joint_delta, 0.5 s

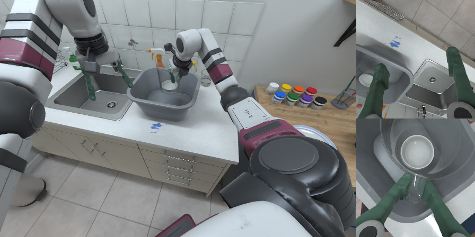R joints 51 42 71 -144 99 7, 604 -327 231, 44 -3 -90, -9 -100 -1, 9. L joints 100 -1 22 -158 115 -151, 528 -52 332, 0 0 -100, 0 100 0, 100. Torso joints 872. Camera 117 -41 606, 55 -34 -76, -52 -85 0

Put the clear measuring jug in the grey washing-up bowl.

R476435387461368404491 L495500512500507502500
